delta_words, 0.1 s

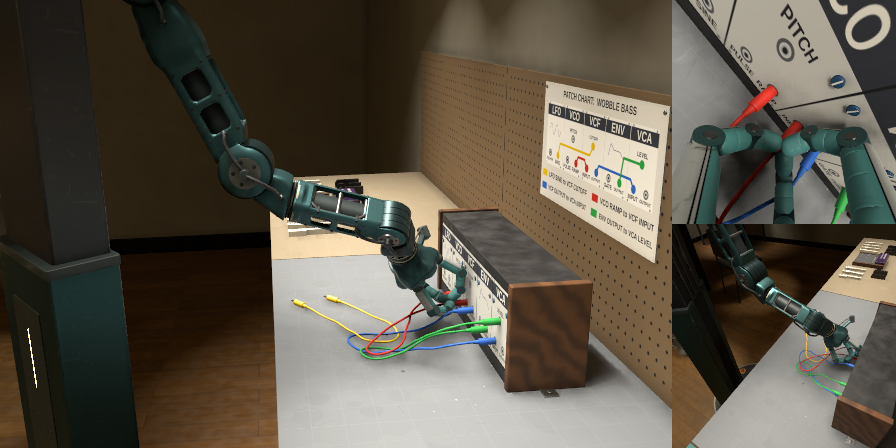R 214 527 1295, 68 73 10, 41 -26 -87, 3, tips 0 -12 135, 6 3 132, -10 6 135. Base. Camera 576, -1 27 96, 100 2 0

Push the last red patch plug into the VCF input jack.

R left 2 tipaway 0 open 16t500494502i509505505m494504502 B500500500
